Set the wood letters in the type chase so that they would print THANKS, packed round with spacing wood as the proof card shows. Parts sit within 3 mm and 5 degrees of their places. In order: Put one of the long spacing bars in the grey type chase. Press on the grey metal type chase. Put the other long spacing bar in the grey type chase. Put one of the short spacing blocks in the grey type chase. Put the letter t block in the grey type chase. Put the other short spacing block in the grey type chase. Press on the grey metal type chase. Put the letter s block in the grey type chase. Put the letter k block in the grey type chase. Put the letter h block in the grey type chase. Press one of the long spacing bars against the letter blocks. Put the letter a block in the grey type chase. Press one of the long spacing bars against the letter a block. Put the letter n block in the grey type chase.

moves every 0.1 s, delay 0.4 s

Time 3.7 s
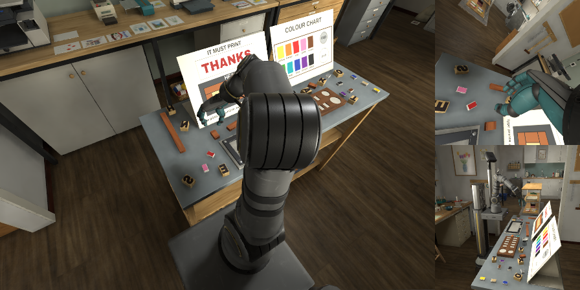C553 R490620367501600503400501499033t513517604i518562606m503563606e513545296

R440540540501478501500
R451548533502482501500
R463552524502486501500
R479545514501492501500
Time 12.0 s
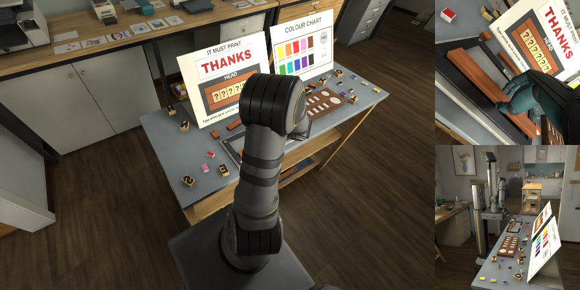C553 R547654373507599508450496587022t514522605i518556605m503557605e521551311

R502503498
R502502497
hold
hold
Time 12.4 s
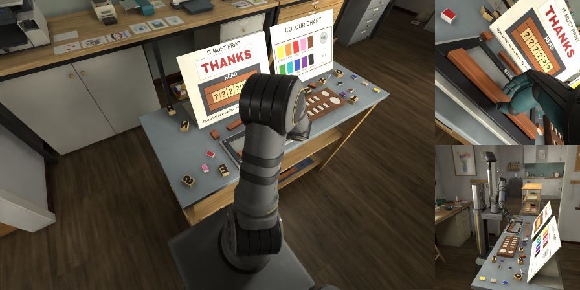C553 R547655373504600506450496587021t513522605i518556605m503557605e522553313

Rt500506498
hold
hold
R500499500t500503500i500497500m500499500
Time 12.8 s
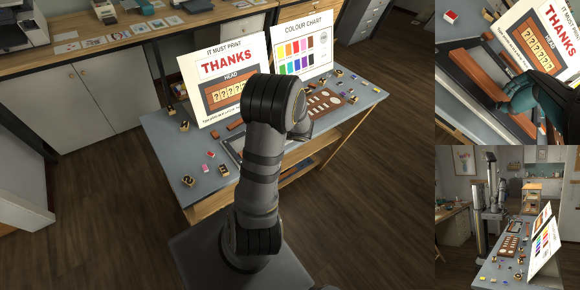C553 R548656372503600506449497586021t514523605i518556605m503557605e522553313

Rt500500501i500501500m500499500
Rt500499500m500501500
R500499500t500499500i500502500m500502500
R500496500t500498500i500502500m500503500
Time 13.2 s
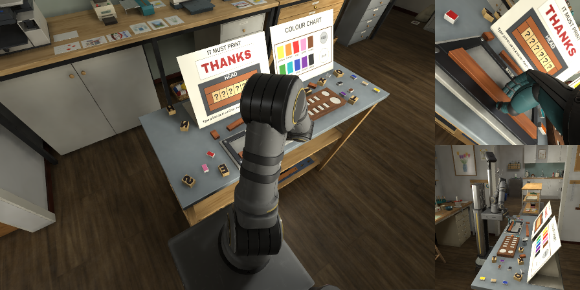C553 R548656372503600506449497586021t513523604i518556605m503557605e522553313

R500493500t501497500i500503500m500503500
R500488500t500491500i500508500m500508500
R499484503
R496477514499499501500
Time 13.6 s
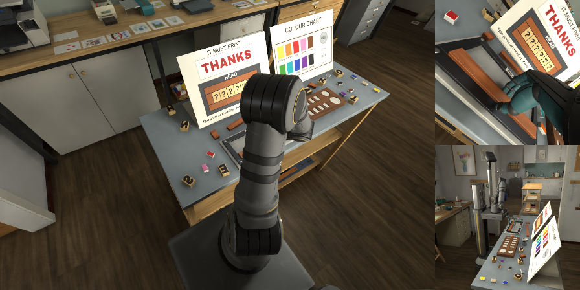C553 R548656372503600506449497586025t513521605i518558606m503558605e522553313

R491474529499498501500
R486478548498496501500
R482487562498495501500
R479496571497493501500
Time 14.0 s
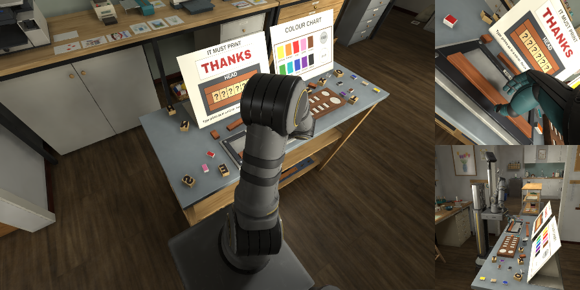C553 R548651372503600506449497586039t513514605i518565606m503566605e521551310

R478503572498493501500e493539546
R480512565498494501500
R483520553499495501500
R489523535
